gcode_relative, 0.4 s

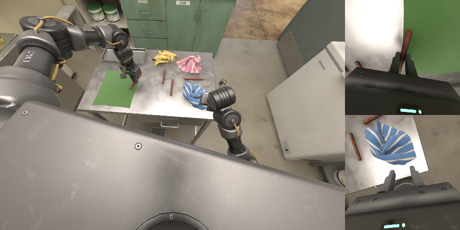R 472 -73 969, 42 7 -90, 10 -99 -3, 40. L 559 399 900, 0 0 -100, 14 99 0, 15. Base. Head 16 65. Camera 109 17 1530, 40 11 -91, 27 -96 0

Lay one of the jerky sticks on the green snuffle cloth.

T2 G91 G1 X-1.4 Y22.4 Z2.5 A-0.1 B0.1 C-11.7 S12.7
